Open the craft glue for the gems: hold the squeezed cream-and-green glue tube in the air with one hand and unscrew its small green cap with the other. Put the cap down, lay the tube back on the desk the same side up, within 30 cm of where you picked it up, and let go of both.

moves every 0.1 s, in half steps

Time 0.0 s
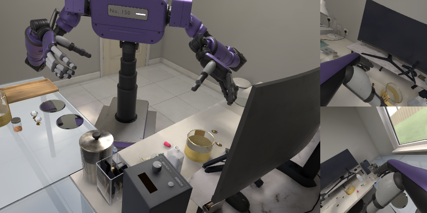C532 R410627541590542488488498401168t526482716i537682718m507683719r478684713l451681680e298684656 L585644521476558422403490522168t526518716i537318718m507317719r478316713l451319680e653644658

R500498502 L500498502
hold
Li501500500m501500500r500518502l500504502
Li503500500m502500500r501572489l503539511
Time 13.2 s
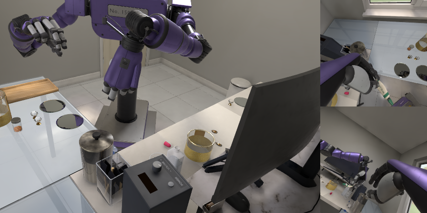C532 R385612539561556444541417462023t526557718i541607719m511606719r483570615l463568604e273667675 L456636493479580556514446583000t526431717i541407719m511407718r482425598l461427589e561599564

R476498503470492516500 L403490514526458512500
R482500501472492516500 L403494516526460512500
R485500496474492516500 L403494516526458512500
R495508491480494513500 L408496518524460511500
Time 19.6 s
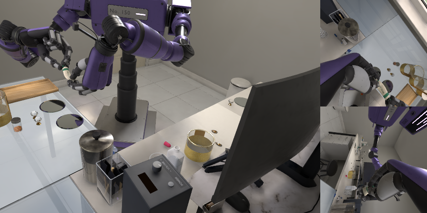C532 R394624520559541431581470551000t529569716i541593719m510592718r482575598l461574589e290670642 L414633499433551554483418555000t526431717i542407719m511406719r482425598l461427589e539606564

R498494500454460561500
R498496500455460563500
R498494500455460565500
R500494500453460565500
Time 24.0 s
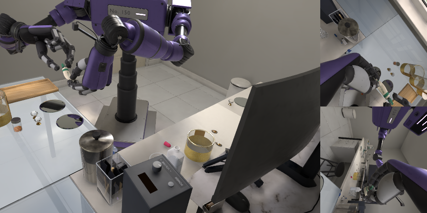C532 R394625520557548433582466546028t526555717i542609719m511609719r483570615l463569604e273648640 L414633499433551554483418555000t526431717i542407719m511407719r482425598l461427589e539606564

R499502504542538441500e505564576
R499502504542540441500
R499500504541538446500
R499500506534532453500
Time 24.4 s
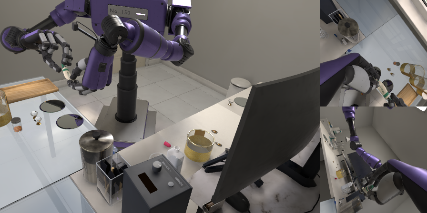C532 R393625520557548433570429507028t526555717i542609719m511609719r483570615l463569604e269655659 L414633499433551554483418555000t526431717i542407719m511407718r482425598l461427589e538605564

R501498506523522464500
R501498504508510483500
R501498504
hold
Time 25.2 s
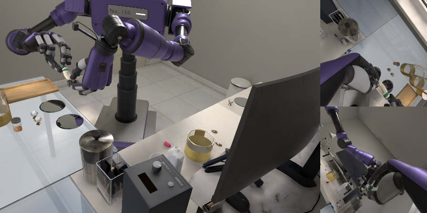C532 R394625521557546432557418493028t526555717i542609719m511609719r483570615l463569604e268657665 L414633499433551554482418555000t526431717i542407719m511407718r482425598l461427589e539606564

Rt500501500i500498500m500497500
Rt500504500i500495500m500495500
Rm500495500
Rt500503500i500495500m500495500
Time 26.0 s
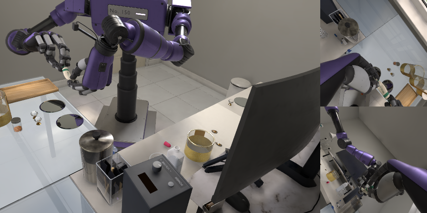C532 R394625521557546432557418493010t527562717i542598720m511597719r483570615l463569604e268657665 L414633499433551554482418555000t526431717i542407719m511407718r482425598l461427589e539606564

Rt499503500i500495500m500495500
Rt499504501i500494500m500495500
hold
Rt500501499i499499499m500499499
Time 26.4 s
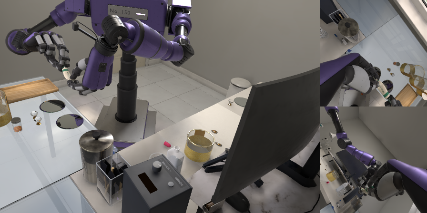C532 R394625521557546432557418493003t526564719i542593720m511593720r483570615l463569604e268657665 L414633499433551554482418555000t526431717i542407719m511407718r482425598l461427589e539606564

Rt501505498i499499499m499498499r500501498l500500498
Rt501508497i499497498m499497498r500500495l501500495
Rm499496498r500500495l501501495
Rt501508498i499495498m500496498r500500495l501501496
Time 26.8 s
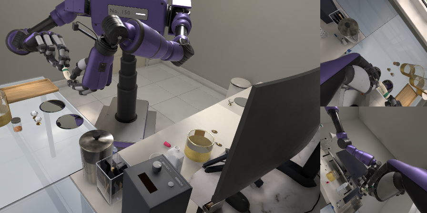C532 R394625521557546432557418493001t526566717i542593719m511592719r483570611l463569600e268657665 L414633499433551554482418555000t526431717i542407719m511407718r482425598l461427589e539606564

Rr500501495l501501496
Rr500501495l501501496
Rr500501495l500501496
Rr500501495l500501496
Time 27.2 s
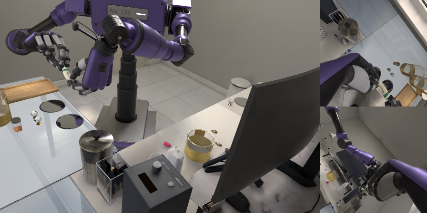C532 R394625521557546432557418493000t526566717i542593719m511591719r483571604l463571594e268657665 L414633499433551554482418555000t526431717i542407719m511407718r482425598l461427589e539606564

R498498502491494509500r499501495l500501496e514508472
R498496502481486523500
R500496502469478537500r499502497l500502497
R500496502459470550500
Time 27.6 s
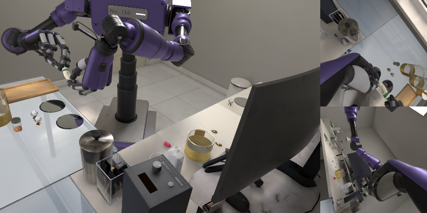C532 R394625521556545431572433516000t527566717i542593719m511591719r482572599l462573590e271658660 L414633499433551554482418555000t526431717i542407719m511407718r482425598l461427589e539606564

R500496502454464557500
R500496502454462559500r500503499
R500496502454462561500e515442395
R500494502454464561500
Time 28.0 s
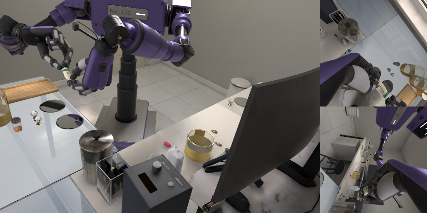C532 R394625521556543429582484556000t527566717i542593719m511591719r483575598l462573589e273651643 L414633499433551554482418555000t526431717i542407719m511406718r482425598l461427589e539606564

R500494502453464564500
R500496502453462564500
R498496502453462564500
R498496502453464564500e523432422
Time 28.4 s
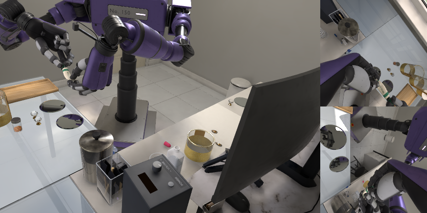C532 R394625521557541429555545570000t527566717i542593719m511591719r483575598l462573589e275637627 L414633499433551554483418555000t526431717i542407719m511406718r482425598l461427589e539606564

R501496504453464564500 Lt502476491m499508497
R501494506451464566500
R501496504451464566500
R501496504453464564500
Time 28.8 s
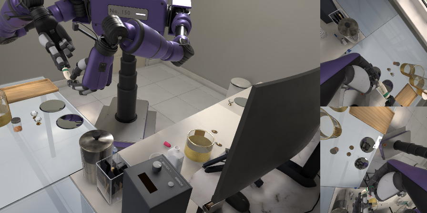C532 R394625521558540429503586551000t527566717i542593719m511591719r483575598l462573589e276624618 L414633499433551554483418555000t526431717i542407719m511406719r482425598l461427589e539606564

R501496504458468557500
R501496504466474545500
R501498504480484529500
hold
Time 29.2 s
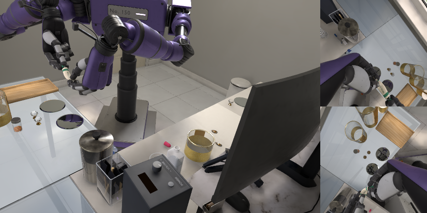C532 R394625521559540430469591527000t527566717i542593719m511591719r483575598l462573589e277618614 L414633499433551554483418555000t526431717i542407719m511406719r482425598l461427589e539606564

R500498502502502502500
hold
hold
Rt500505498i499497499m500499499r499500501l501499502 Lt502479493i498506498m500506498
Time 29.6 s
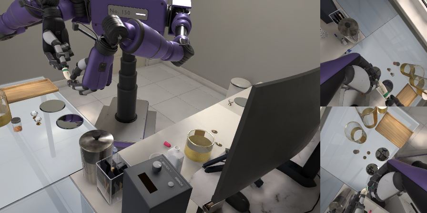C532 R394625521558541430469591528000t527566717i542593719m511591719r483575598l462573589e278617613 L414633499433551554482418555000t526431717i542407719m511406719r482425598l461427589e539606564

Rt500498499i500505500m500507500r500499503l502497506 Lt502482494
Rt500491501i500510501m500516502r500497509l502496512 Lt502483494i499505498m500505498
Rt500489501i500505499m500516502r500496514l501498508 Lt502485495
Ri500511500m500510500r500497511l500499504 Lt501486495
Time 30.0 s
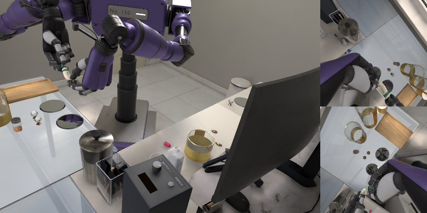C532 R394625521558542430469591529021t526557718i542601719m511607720r483571611l463569599e278617613 L414633499433551554482418555000t526431717i542406719m511406719r482425598l461427589e539606564

Rr500499507l500500503
Lt501487496i499505499m499505498
Rl501500503 Li499504499
Rl501499502
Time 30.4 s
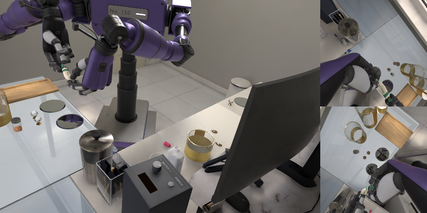C532 R394625521558542430469591529028t527555718i542609719m511609719r483571615l462569602e278617613 L414633499433551554482418555000t526431717i542406719m511406719r482425598l461427589e539606564

Rl501499502
Lm500504498
hold
R501496504507504493500 Lt501487496
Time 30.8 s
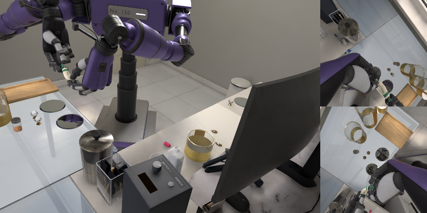C532 R394625521558542430470591529028t527555718i542609719m511609719r483571616l463568604e278617613 L414633499433551554482418555000t526431717i542406719m511406719r482425598l461427589e539606564

R500496502515512482500
R500496500527522466500
R500496500539528452500
R498496500546532445500
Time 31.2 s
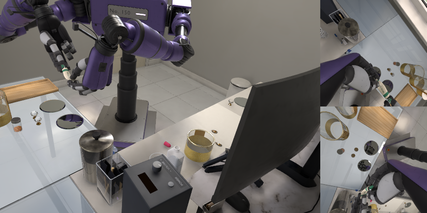C532 R394624521557543430504584554028t527555718i542609719m511609719r483571616l463568604e278621615 L414633499433551554482418555000t526431717i542406719m511406719r482425598l461427589e539606564

R496496499550536440500
R496496501551538436500
R496498501549538434500
R496500501547538436500
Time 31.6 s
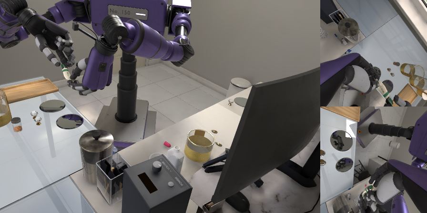C532 R393624521556546431550548572029t527555718i542609719m511609719r483571616l463568604e276632622 L414633499433551554482418555000t526431717i542406719m511406719r482425598l461427589e539606564

R496502501547538436500e494572557
R498502502545536437500
R498502502544536439500
R496502503542536439500
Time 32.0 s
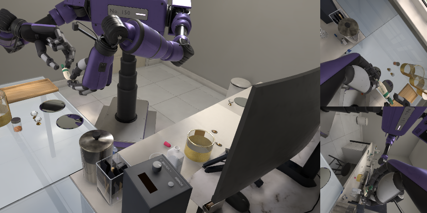C532 R393624521557547432581482556029t527555718i542609719m511609719r483571616l463568604e273645637 L414633499433551554482418555000t526431717i542406719m511406719r482425598l461427589e539606564

R498502502542536441500e506572572
R499504504542536441500
R499502504542536439500
R501502506540536442500e509556574
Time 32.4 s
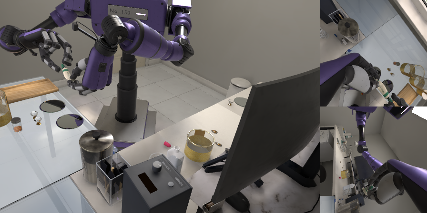C532 R393625521558546433572433517029t527555718i542609719m511609719r483571616l463568604e272657655 L414633499433551554483418555000t526431717i542406719m511406719r482425598l461427589e538605564

R501502506535532448500
R499500506525524462500
R499500504511512480500
hold
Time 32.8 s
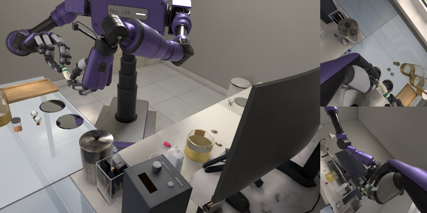C532 R393625521559544432555417493029t527555718i542609719m511609719r483571616l463568604e269658667 L414633499433551554482418555000t526431717i542406719m511406719r482425598l461427589e539605564

hold
R501496504498500500500
hold
hold
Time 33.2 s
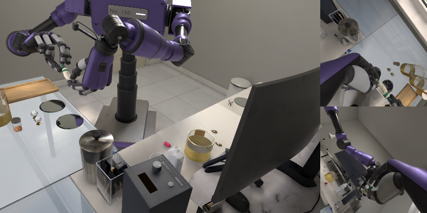C532 R393625521559544432555417494029t527555718i542609719m511609719r483571616l463568604e270659667 L414633499433551554483418555000t526431717i542406719m511406719r482425598l461427589e539606564

R500500502t500505500i500496500m500495500
hold
Rt500505500i500495500m500495500
Rt500505500i500495500m500495500
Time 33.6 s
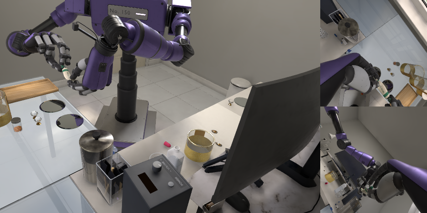C532 R393625521559544432555417494018t527560718i542604719m511603719r483571616l463568604e270659667 L414633499433551554483418555000t526431717i542406719m511406719r482425598l461427589e539606564

Ri500495500m500495500
Rt499504500i500495500m500495500
Rt499504500i500495500m500495500
Rt500505500i500495500m500495500
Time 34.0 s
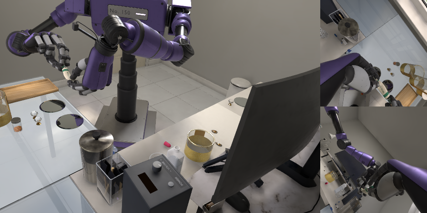C532 R393625521559544432555417494006t526565718i542598719m511597719r483571616l463568604e270659667 L414633499433551554482418555000t526431717i542406719m511406719r482425598l461427589e539606564

Rt500505500i500495500m500495500
Rt500500499i500495500m500495500
Rt500503498i499499499m500500499r500500499
Rt501507497i499498498m500500498r500500496l500501497
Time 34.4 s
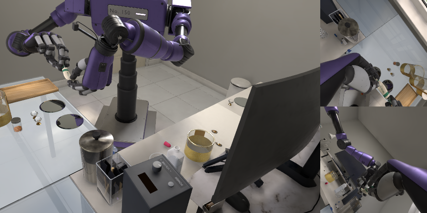C532 R393625521559544432555417494002t526566717i542595719m511594719r483571615l463568604e270659667 L414633499433551554483418555000t526431717i542406719m511405719r482425598l461427589e539606564

Rt501511497m500499498r500500495l501501495
Rt501509498i499496499r500500495
Rm500497499r500500495l501501496
Rr500501495l501501496
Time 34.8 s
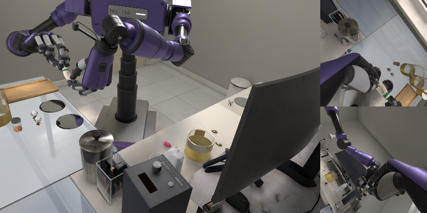C532 R393625521559544432555417494000t526569717i542596720m511594718r483571608l463570598e270660667 L414633499433551554483418555000t526431717i542406719m511405719r482425598l461427589e539606564

Rr500501495l501501496
Rr500501495l500501496
Rr499501495l500501496
R498498502496498503500r499501495l500501496
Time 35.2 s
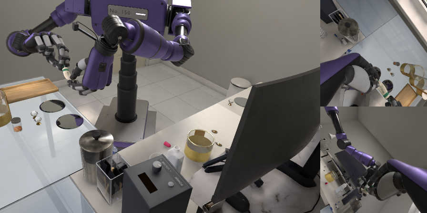C532 R393625521559544432556417495000t526569717i542596720m511594718r483572602l462571592e270660667 L414633499433551554483418555000t526431717i542406719m511405719r482425598l461427589e539606564

R500498502488492514500
R500498502477484526500r500502497l500502498e521508450
R500494500466476541500
R500494500459468552500
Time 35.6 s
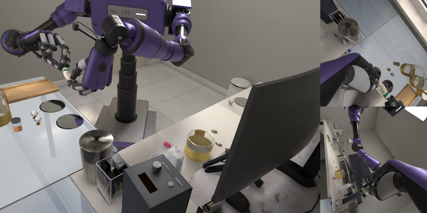C532 R393625521558542430573435521000t526569717i542596720m511594718r483573599l462573590e273661660 L414633499433551554482418555000t526430717i542406719m511405719r482425598l461427589e539606564

R500492500456466557500r499503499l500500499
R500494500454464559500
R500494502454464561500e509434396
R500492502456466561500
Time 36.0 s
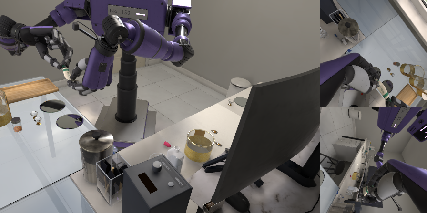C532 R393625521558541430580486558000t526569717i542596720m511594718r482576598l461573589e274651642 L414633499433551554482418555000t526430717i542406719m511405719r482425598l461427589e539606564

R500492502454466561500
R500494502453464564500
R500494502451464566500 Lt502488496i498505498
R503492504449462568500
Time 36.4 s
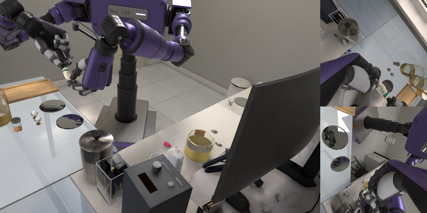C532 R393624521558541430552547571000t526569717i542596720m511594718r482576598l461573589e275637627 L414633499433551554483418555000t526430717i542406719m511405719r482425598l461427589e539606564

R505492505448462570500
R503494504448462570500e523434436
R501496504447462568500
R501496506449462568500
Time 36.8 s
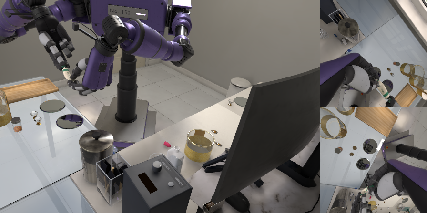C532 R394624521559540430495588547000t526569717i542596720m511594718r482576598l461573589e277623617 L414633499433551554483418555000t526430717i541406719m511405719r482425598l461427589e539606564

R501496508455466563500
R499494508463474550500
R497494508477484534500
R499494506492494515500
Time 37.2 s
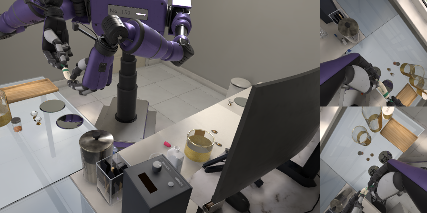C532 R393623522558541430459589518000t526569717i542596720m511594718r482576598l461573589e277616614 L414633499433551554483418555000t526430717i541406719m511405719r482425598l461427589e539606564

hold
hold
hold
R499498506500500500500
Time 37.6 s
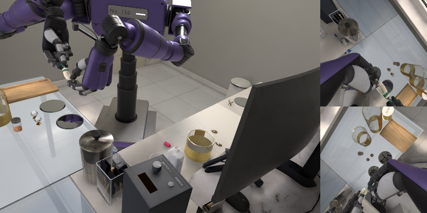C532 R394623522558542430459589520000t526569717i542596720m511594718r482576598l461573589e278615613 L414633499433551554483418555000t526430717i541406719m511405719r482425598l461427589e539606564

R497496507
R495494509
R494492511
R488490516 L507494505498502500500
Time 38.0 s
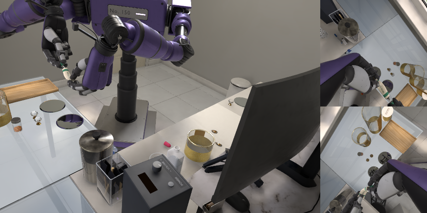C532 R393623524558542430459589520000t526569717i542596720m511594718r482576598l461573589e277615614 L414633499433551554483418555000t526430717i541406719m511405719r482425598l461427589e539606564

R485486520 L515490508496506501500
R483484525502502498500 L528484510496510501500
R485488524504506497500 L540480512494514501500
R492496515508512497500e501486496 L553474515492520499500e528468496
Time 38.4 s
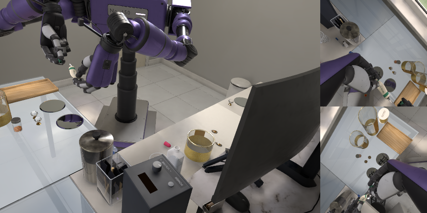C532 R388620528556543429461589523000t526569717i542596720m511594718r482576598l461573589e273613617 L421630501438554557488421560000t526430717i541406719m511405719r482425598l461427589e543605563

R503504506511520494500e508476483 L561470519490524499500e540456494
R515516494517528489500 L569464518488526500500e544450496
R526526482522534487500 L572468520488528498500e538458498
R534536471524540486500 L571466518490528497500e533462501
